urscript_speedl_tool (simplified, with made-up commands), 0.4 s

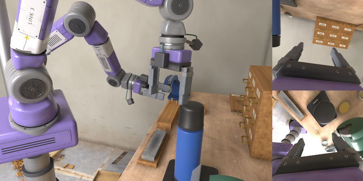R 83 208 557, -5 100 -5, 68 0 -74, 94. L 114 315 866, 92 21 -34, 35 0 94, 94. Camera 530, 0 33 94, 100 1 0

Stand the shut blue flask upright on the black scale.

halt
